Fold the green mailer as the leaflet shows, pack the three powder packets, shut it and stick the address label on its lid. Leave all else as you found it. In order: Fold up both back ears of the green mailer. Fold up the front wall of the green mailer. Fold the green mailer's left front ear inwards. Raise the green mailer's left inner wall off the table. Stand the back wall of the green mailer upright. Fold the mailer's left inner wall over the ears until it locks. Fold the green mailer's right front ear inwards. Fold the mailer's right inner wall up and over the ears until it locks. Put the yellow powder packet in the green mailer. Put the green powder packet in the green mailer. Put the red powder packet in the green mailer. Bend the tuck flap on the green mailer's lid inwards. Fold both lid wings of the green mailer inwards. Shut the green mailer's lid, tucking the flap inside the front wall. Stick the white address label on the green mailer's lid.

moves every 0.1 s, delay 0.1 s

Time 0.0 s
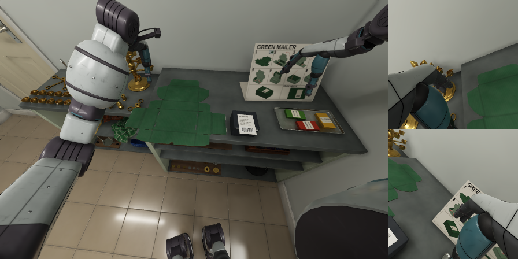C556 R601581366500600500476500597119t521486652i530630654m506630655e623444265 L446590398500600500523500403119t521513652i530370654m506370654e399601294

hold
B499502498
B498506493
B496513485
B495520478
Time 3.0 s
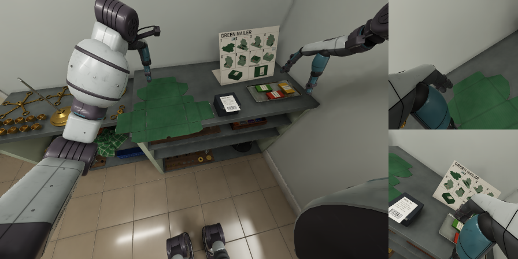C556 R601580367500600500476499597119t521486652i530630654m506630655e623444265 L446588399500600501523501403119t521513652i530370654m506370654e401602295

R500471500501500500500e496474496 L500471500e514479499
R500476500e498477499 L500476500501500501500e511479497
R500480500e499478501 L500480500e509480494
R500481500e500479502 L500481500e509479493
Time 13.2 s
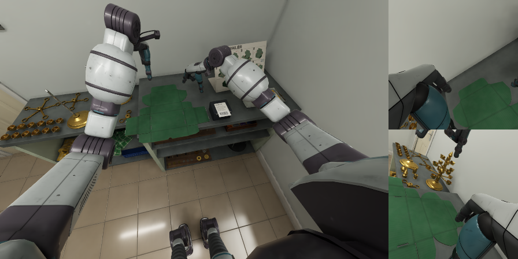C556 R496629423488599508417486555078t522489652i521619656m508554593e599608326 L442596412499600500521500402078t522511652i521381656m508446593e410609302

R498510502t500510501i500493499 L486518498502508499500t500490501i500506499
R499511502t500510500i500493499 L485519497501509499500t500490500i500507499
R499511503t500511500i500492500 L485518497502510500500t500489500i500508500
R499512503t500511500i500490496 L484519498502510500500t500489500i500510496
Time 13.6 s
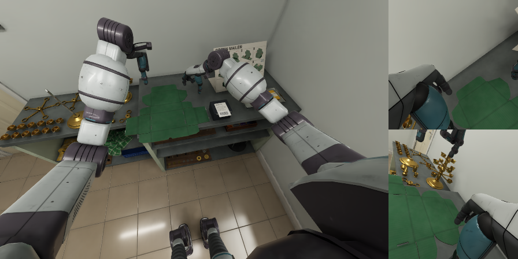C556 R496633424489599507417486555060t522502653i521610655m508554593e598609325 L436603411500600502509502400061t522498653i521390655m508446593e404613296

R498512502t500509499i501489491 L483519498502510499500t500491498i501510490
R498512502t500509493i502490485 L483519497502511499500t500490493i502510486
R498512503t502510486i503491485 L483518497502511499500t502489486i503509485
R499511503t502510483i502491490 L483519497502510499500t502490482i502509490
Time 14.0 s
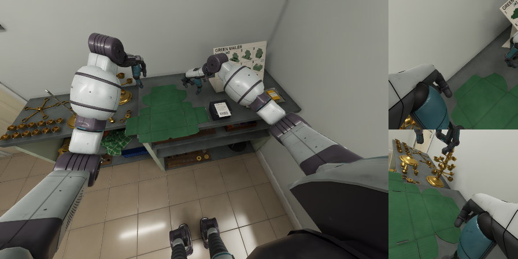C556 R495639425489599507417486555039t522515650i523595642m508554593e596610325 L429612410501600505493505400039t522485649i523404642m508446593e398617289

R499511503i502491496 L484518497502510499500t502492486i502509495
R500512503t500506493i500497499 L484519497502510499500t500493493i500503499
R499511502t500508497i500497500 L484519498502510500500t500491498i500503500
R499511503t500506500 L484519498502510500500t499501502
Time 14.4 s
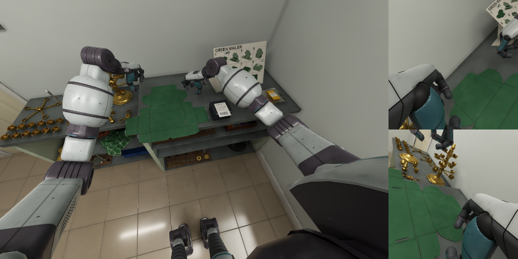C556 R495644426488599507417486555025t524525634i525587635m508554593e595612324 L422620409503600508477508403024t524474633i525413635m508446593e392619282

R499511503t500502501i501494498m500500498 L485519497502510499500t500499501i501506498m500500498
R500511502t500496499i500498499m500499500 L485520497502509499500t500500499i500502500m500500501
R499511502t500499498i500499500m500500501 L485519498502509499500t500495498i500501500m500500501
R500511502t501504499m500500501 L486520499501509499500t500496498i500503500m500501500
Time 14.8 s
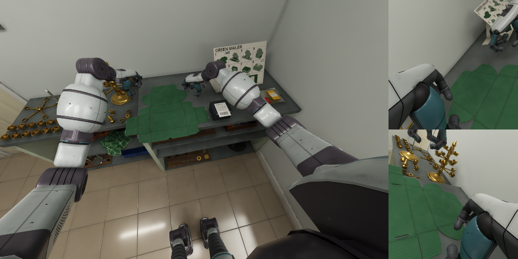C556 R495648427488599507417486555021t524527634i526583634m508554592e593613324 L416628409505599510464511408020t524471634i526417635m508446593e388620277

R500512502t501505500 L487521499501508500500t500501500i500500501m500500499
R500512502t500504500 L488521499501507500500t500499500i500499500m500499500
R501512502t500504498i501495498m500500498 L489521499501506500500m500499501
R501512502t500499500i500500501m500500499 L490521499501506500500t500498500
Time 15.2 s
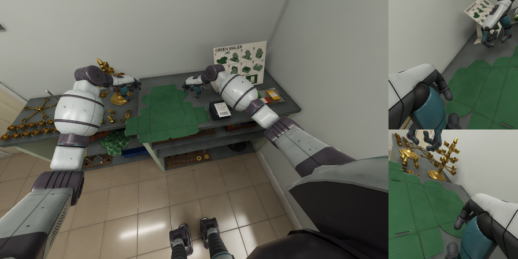C556 R494653428488599507417486554017t524532633i526584635m508554593e592615323 L410637408506599511453513413018t524469633i526417635m508445593e386621274

R501511502t500500501i500501500m500500501 L491521500501505500500
R501511502t500500501m500500501 L491522501501504499500
R501512502t500501500i500501500 L493523501501503499500
R501512501 L494524501500502500500
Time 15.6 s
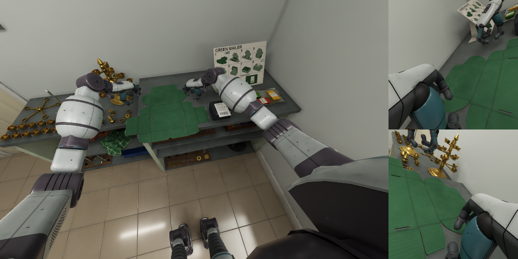C556 R495658429488599507417486555016t524533634i526583635m508554593e591616323 L406646409508599512447514417017t524468633i526416635m509445593e385621273

R501511501 L495524502500502500500
R501511502 L496524503
R501512502 L498525503
R501512502 L498526502500499501500
